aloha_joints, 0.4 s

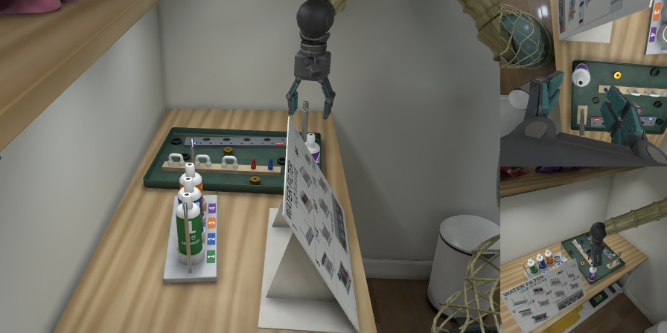R joints 145 38 37 118 -57 -64 -18, 633 -200 1044, 0 0 -100, 94 -34 0, 76. Torso joints 596. Base. Camera 815 1046 1557, -2 -88 -48, -100 2 0
[2.525, 0.664, 0.638, 2.060, -0.993, -1.108, -0.316, 0.68, 0.596, 0.000, 0.000, 0.000]

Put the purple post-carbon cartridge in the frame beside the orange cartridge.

[2.484, 0.663, 0.605, 2.094, -1.051, -1.043, -0.283, 0.68, 0.596, 0.000, 0.000, 0.000]
